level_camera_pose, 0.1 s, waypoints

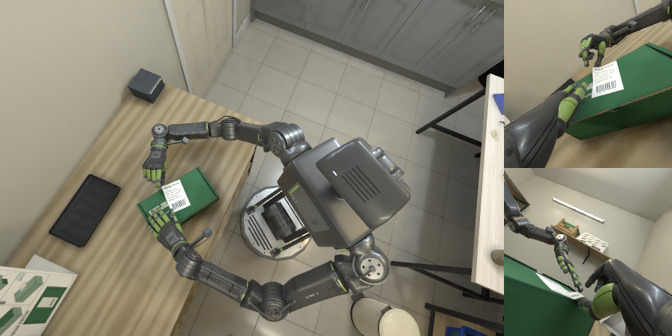R -279 912 222, 3 50 -86, 2 -86 -50, 10, tips 16 30 124, 15 67 125, 6 43 74, -10 40 66, -21 39 60. L -214 959 67, -10 97 21, 74 21 -63, 29, tips 56 -104 74, 27 -143 97, 4 -152 103, -17 -145 97, -40 -123 85. Base. Camera 1885, 8 94 32, 100 -9 0
R430728306503550414502414450010t500500500i500500500m500500500r500500500l500500500 L447740267490597521574521437029t500500500i500500500m500500500r500500500l500500500 B500500500

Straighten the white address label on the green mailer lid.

R430728306503550413501413450007t501503499m500500501r500500501 L440740275490597521576521438029m500498499l500499499
